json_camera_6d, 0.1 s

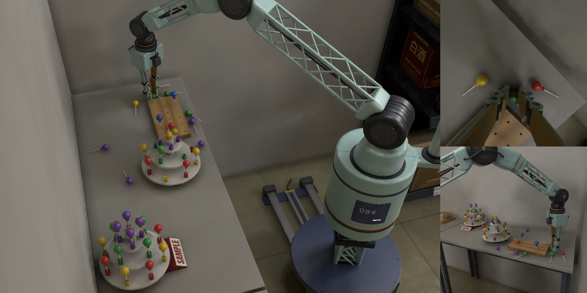R -300 -233 2222, 0 72 69, 59 -56 58, 23. Base. Camera 1397, 0 -72 -69
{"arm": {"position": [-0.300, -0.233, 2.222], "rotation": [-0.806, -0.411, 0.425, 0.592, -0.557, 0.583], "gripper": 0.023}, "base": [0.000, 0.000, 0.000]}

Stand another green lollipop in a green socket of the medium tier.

{"arm": {"position": [-0.300, -0.235, 2.220], "rotation": [-0.806, -0.411, 0.425, 0.592, -0.557, 0.583], "gripper": 0.000}, "base": [0.000, 0.000, 0.000]}
